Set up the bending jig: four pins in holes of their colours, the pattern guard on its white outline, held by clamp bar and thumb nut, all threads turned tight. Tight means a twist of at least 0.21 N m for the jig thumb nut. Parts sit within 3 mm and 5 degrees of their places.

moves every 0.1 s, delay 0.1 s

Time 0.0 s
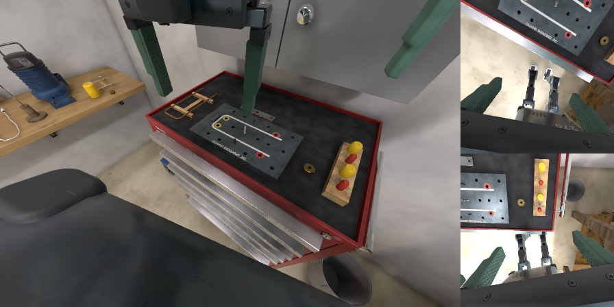C550 R558517288500600500593500464110e608490236 L493526296501600500593499463110e419493310

hold
B500501499
B500505498
B501509495
B501514492
B501519490
B502523488
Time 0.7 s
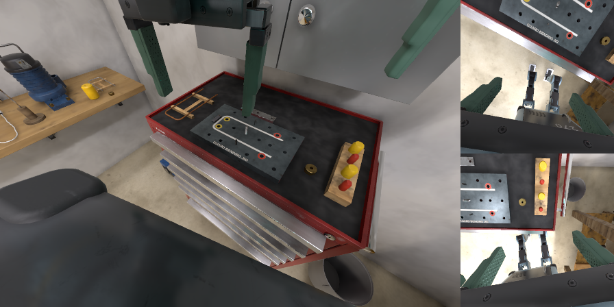C550 R558517288500600500593500464110e608490236 L493526296501600500593499463110e419493310

B502526486
B503529484
B503531483
B503534482
B503536481
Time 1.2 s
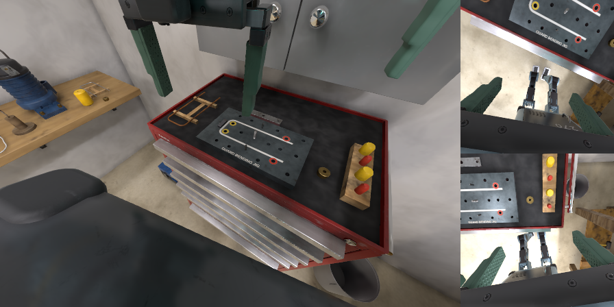C550 R558517288500600500593500464110e608490236 L493526296501600500593499463110e419493310

B503537480
B503537479
B503537479
B503536480
B503535481
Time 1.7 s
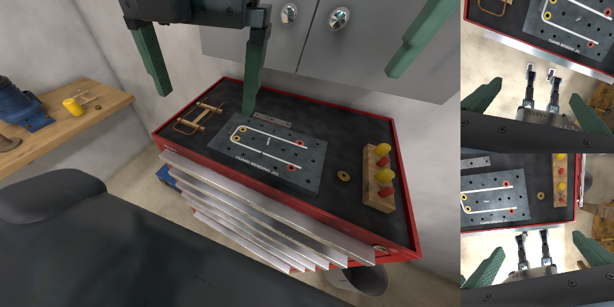C550 R558517288500600500593500464110e608490236 L493526296501600500593499463110e419493310

B503533482
B503531483
B503528485
B502525487
B501521489
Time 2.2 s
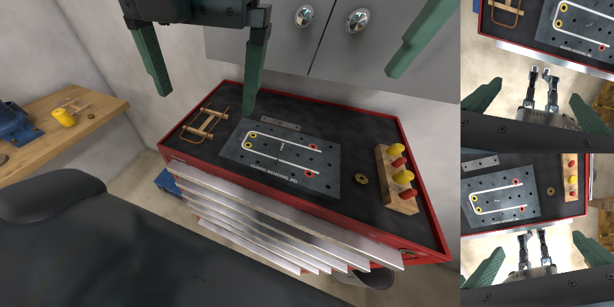C550 R558517288500600500593500464110e608490236 L493526296501600500593499463110e420493310

B501517491
B501512493
B501508495
hold
hold
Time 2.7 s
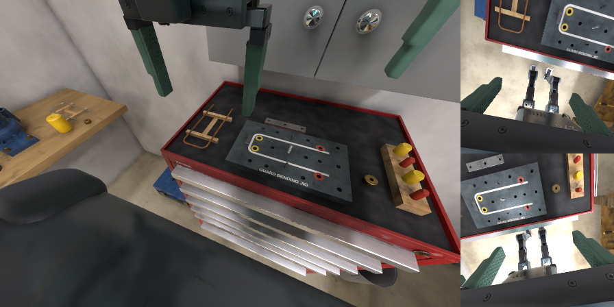C550 R558517288500600500593499464110e608490236 L493526296501600500593499463110e420493310

hold
hold
hold
hold
R505506500500500500460 L499504506500500500490
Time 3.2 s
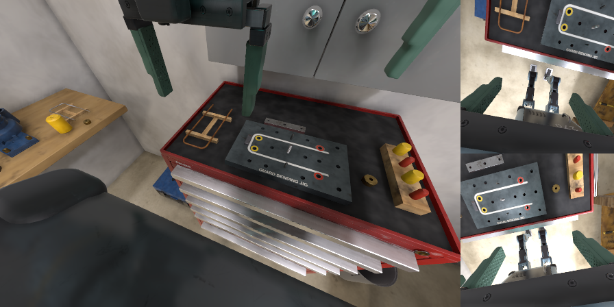C550 R558517288500600500593500464110e608490236 L493526296501600500593499463110e419493310

R512514499501500500460 L498509513
R522526499502500499460 L496516525
R530534499502500499460 L494522535
R534539499502501499460 L492525540
R534540499503501499473e525523480 L492526541500501500500
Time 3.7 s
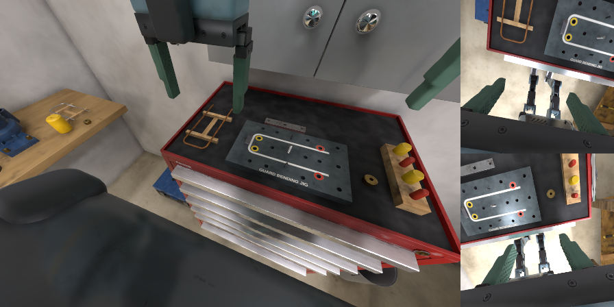C550 R567528288501600502593499464063e616496232 L491533307501600500593499463100e416499313

R534540498503500499500 L492526541
R535540497503500499500 L492527541e493518506
R535540498502500499500 L492527541e494516505
R535540498502500499500 L492526541e497515505
R534540498503501499500 L492526542e499514505
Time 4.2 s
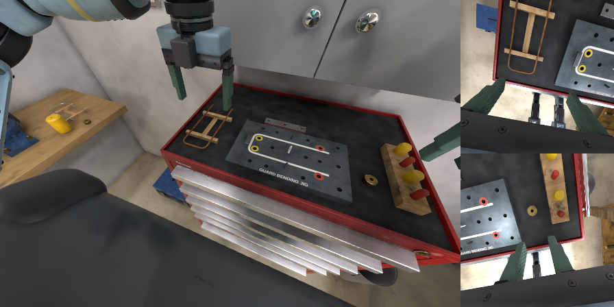C550 R586549287503600507593500463036e628510221 L487547329501600499593499462100e412510317

R532537498503501499500 L493526541501501500500
R524528499502500499500 L493526540
R515518499501500499500 L493524537
R507508500 L494518528
L497511518
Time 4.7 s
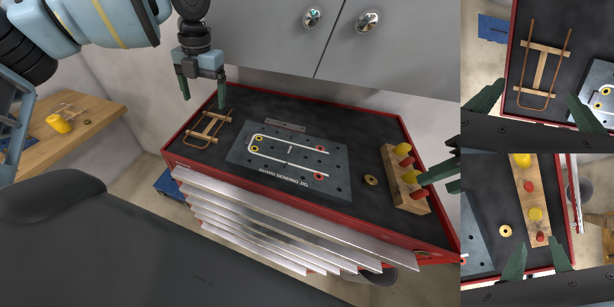C550 R600567286504599511593500462036e634521212 L483561351501600500592499462100e412519320

L499505508
hold
hold
R500504500
R500509499
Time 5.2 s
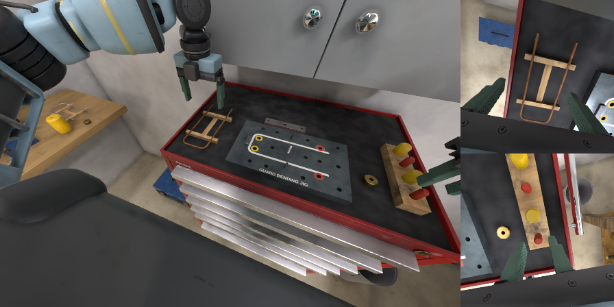C550 R601567286505599511593500462036e634521212 L482564356501600500592499462100e413520321

R500514499
R500516499
R500514500
R501510500
R500505500
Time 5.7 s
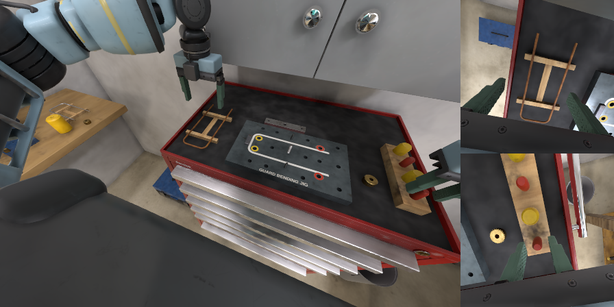C550 R601574286505599511593500462036e635524211 L482564356501600500592499462100e413520321

hold
hold
R500500500500500500464
hold
hold
hold
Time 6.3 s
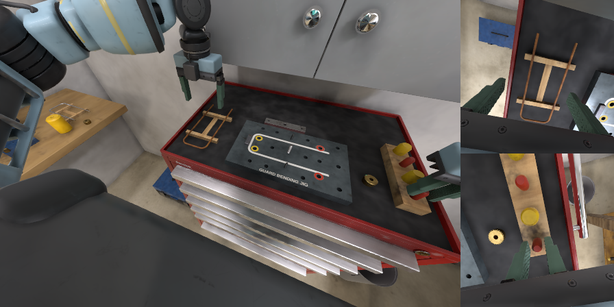C550 R601575286505599511593500462017e635525211 L482564356501600500592499462100e413520321

hold
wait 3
R500494500
R500488500e498491500
R499481500e498489499
R498478502
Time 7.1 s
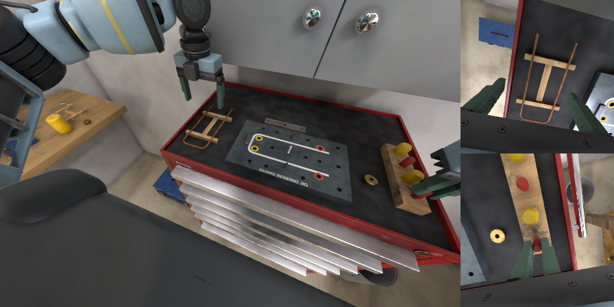C550 R601573286505599511593500462014e635523211 L482564356501600500592499462100e413520321

R488483511
R477491522
R470498529
R467502532
R466504533e480490540
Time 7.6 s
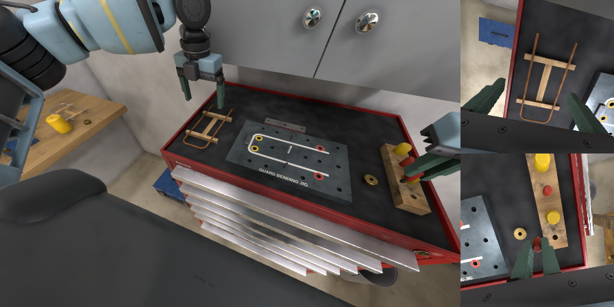C550 R592566294505599511593500462014e631518222 L482564356501600500592499462100e413520321

R466504532
R466504532
R466505532
R467504532
R470503528e474497529
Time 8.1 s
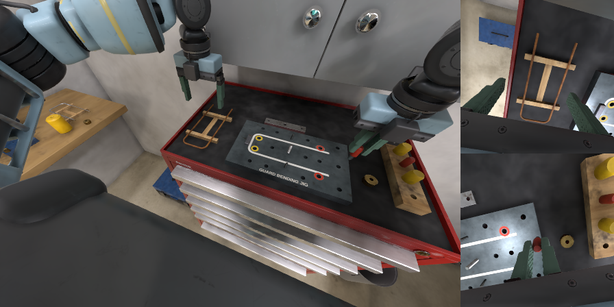C550 R574568311505599511592500462014e618515244 L482564356501600500592499462100e413520321

R478500521
R486498513
R494500506
R499502502
R500502500
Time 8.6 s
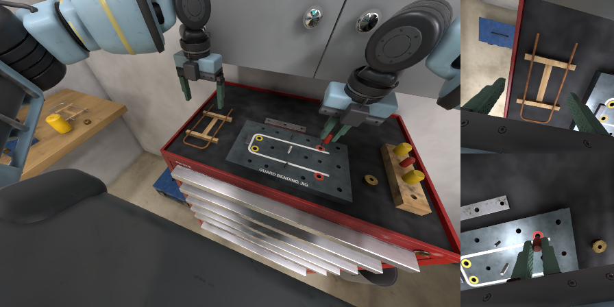C550 R563569321505599511593500462014e609514254 L482564356501600500592499462100e413520321

hold
hold
hold
R501503500
R501506500
R500510500
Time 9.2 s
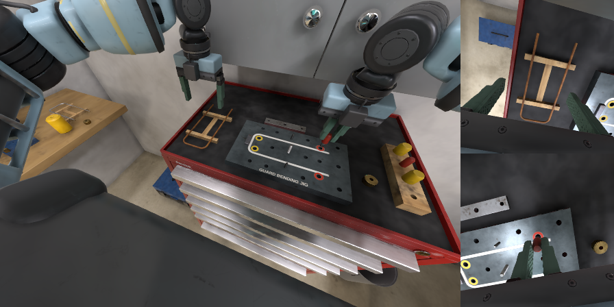C550 R563570322505599511593500462014e609515255 L482564356501600500592499462100e413520321

R500511500
R500512500
R500511500
R500508500
hold
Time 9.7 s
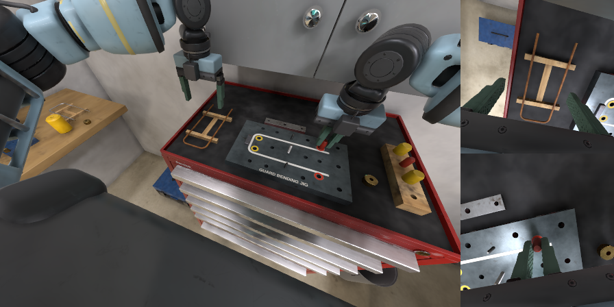C550 R563576322505599511593500462014e610518255 L482564356501600500592499462100e413520321

hold
hold
R500502500500500500513
hold
hold
hold
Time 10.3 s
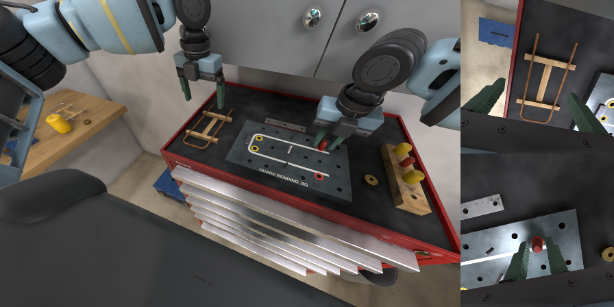C550 R563576322505599511593500462027e610518255 L482564356501600500592499462100e413520321

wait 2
R500490500
R503481498500500500518
R515480491499500500500e509490487
R530485482498500501500e518492478
R541491475497500501500
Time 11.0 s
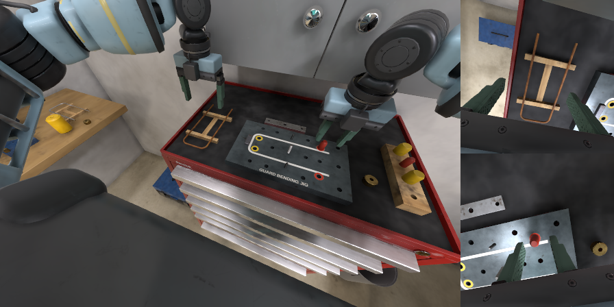C550 R566570320505599511593500462045e611516253 L482564356501600500592499462100e413520321

R546497472496500501500
R546498472496500502500
R546499472496500502500
R546499472496500501500e520504465
R544499473496500501500
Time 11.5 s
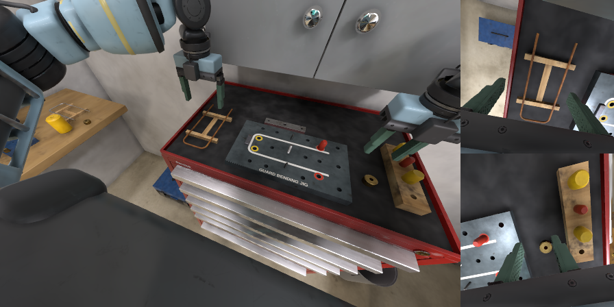C550 R590567305502600505593500462045e625518235 L482564356501600500592499462100e413520321

R533498480497500501500
R521499488
R510500494498500500500
R503500498
hold
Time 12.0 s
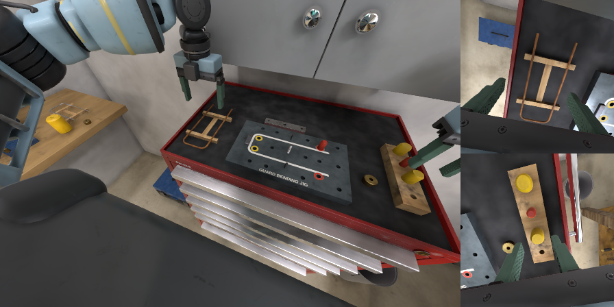C550 R605567296500600500593500462045e631520223 L482564356501600500592499462100e413520321

hold
R500504500
R499509500
R499514501501500500500
R500516501
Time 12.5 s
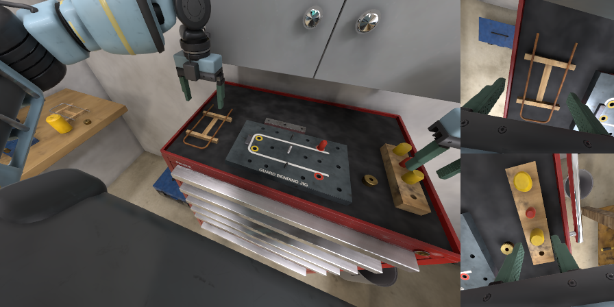C550 R605570296500600500593500462045e631521223 L482564356501600500592499462100e413520321

R500514500
R500511500
hold
hold
R500500500500500499460
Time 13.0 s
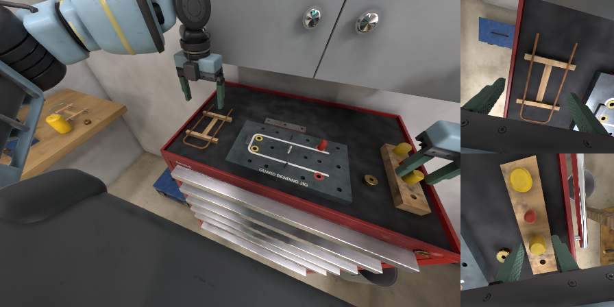C550 R605575296500600500593500462045e632524223 L482564356501600500592499462100e413520321

R500500500500500499460
R500500500500500500460
hold
hold
hold
R500494500
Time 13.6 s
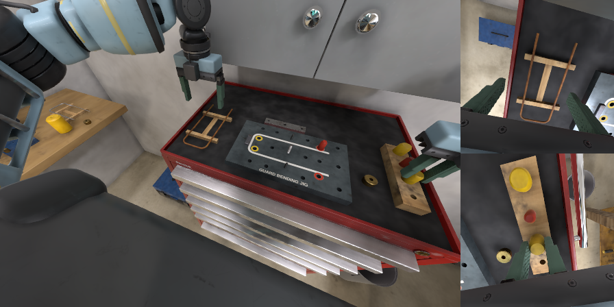C550 R605575296501600501593500462024e632524223 L482564356501600500592499462100e413520321

R500487500e498493501
R500480500e497489501
R497478501e497490501
R483482507e493489511
R467489513
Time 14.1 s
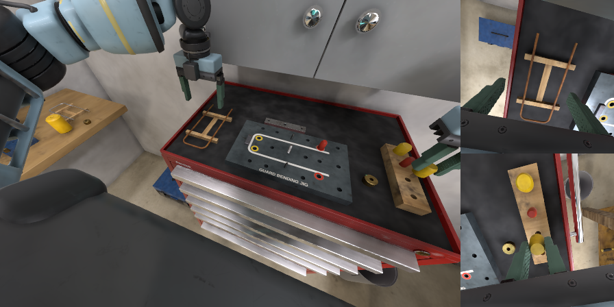C550 R604567297501600501593500462024e631520223 L482564356501600500592499462100e413520321

R457495518
R454501520
R452502521e479492532
R452502520
R453502520
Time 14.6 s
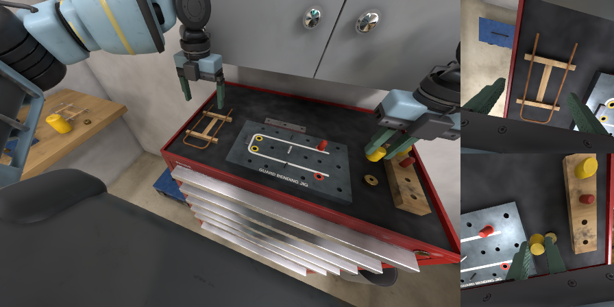C550 R580566307501600500593499462024e622515239 L482564356501600500592499462100e413520321

R452502520
R453502520e470494529
R453501520
R453501519
R452502519
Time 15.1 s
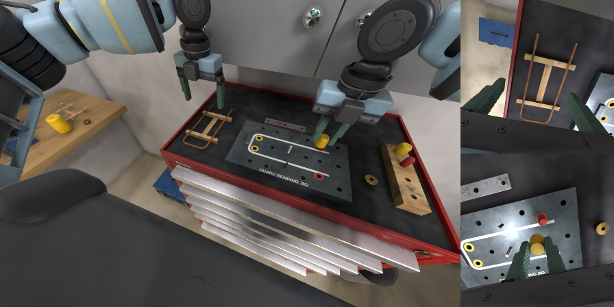C550 R554567318501600500593499462024e606513257 L482564356501600500592499462100e413520321

R453502520501500500500
R453502520e458500523
R453502519e457501520
R457501518e458503517
R469502513e467502512
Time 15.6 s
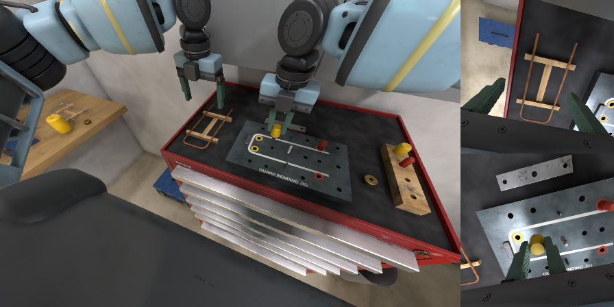C550 R528568328501600500593499462024e584514270 L482564356501600500592499462100e413520321

R482502508
R493502503
R498504501
hold
hold
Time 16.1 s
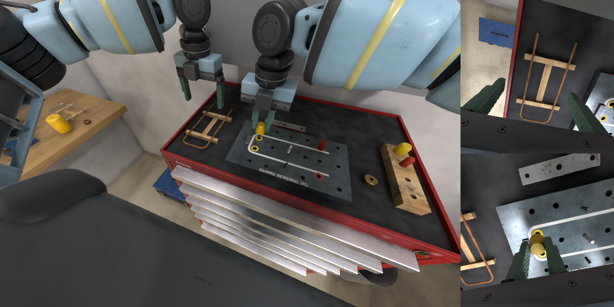C550 R521570331501600501593500462024e574515274 L482564356501600500592499462100e413520321

hold
R501502499
R502504500
R502508500
R500511500
R500513500
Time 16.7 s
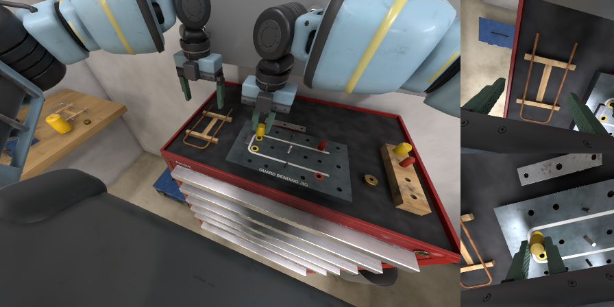C550 R522572331501600501593500462024e574516274 L482564356501600500592499462100e413520321

R500511500
R500507500
hold
hold
hold
R500502500500500500513
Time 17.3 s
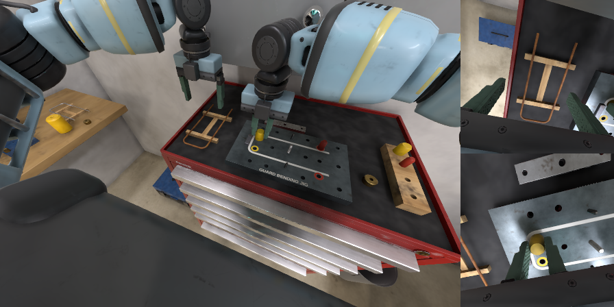C550 R522576331501600501593500462024e575519275 L482564356501600500592499462100e413520321

hold
hold
hold
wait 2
R500490500
R502480499
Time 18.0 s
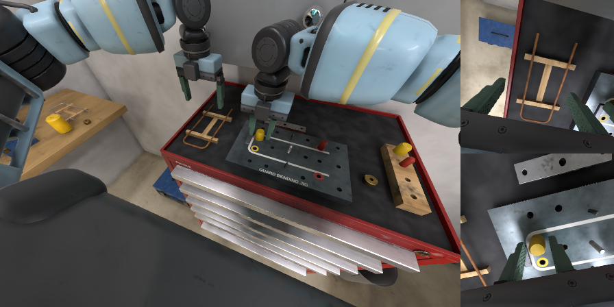C550 R522576331501600501593500462037e575519275 L482564356501600500592499462100e413520321

R512474496
R526474493e520484489
R540484490e533489485
R548496487e541496482
R551502485e543501480
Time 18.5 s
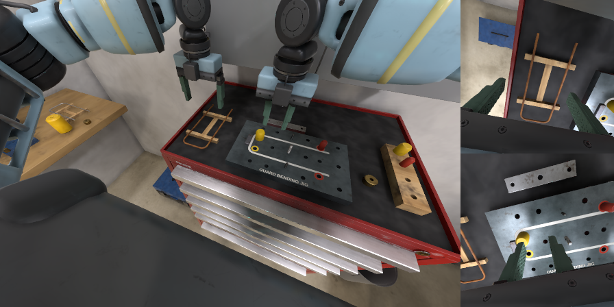C550 R532565329501600501593500462037e583513270 L482564356501600500592499462100e413520321

R551501486e541501477
R551501486e538502476
R551502486499500500500e535504476
R551501486e533504474
R551501486e530503473
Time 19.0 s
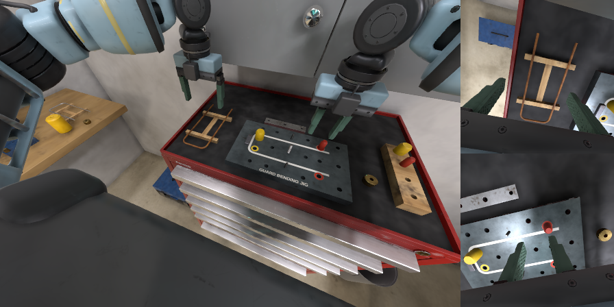C550 R560566321500600501593500462037e605514257 L482564356501600500592499462100e413520321

R550502486
R551502486
R551501486
R551501486e521505472
R550501486e517504476
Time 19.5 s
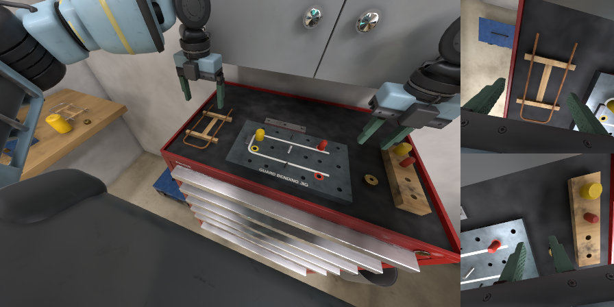C550 R588566313500600501593500462037e620517242 L482564356501600500592499462100e413520321

R547501487e515505477
R536501490e510503483
R523500494
R510500497
hold
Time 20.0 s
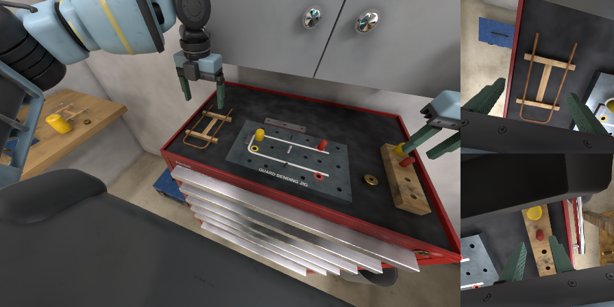C550 R609567307500600501593500462037e627519232 L482564356501600500592499462100e413520321

R500500500
hold
R500501501
R499504501
R499508501
R500514500
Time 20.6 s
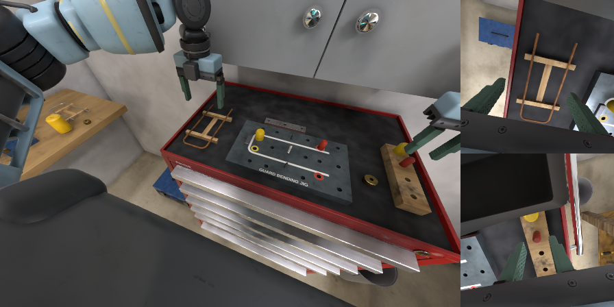C550 R610568307500600501593500462037e627520232 L482564356501600500592499462100e413520321

R500517500499500501500
R500515500
R499510500
R500506500
R500502500
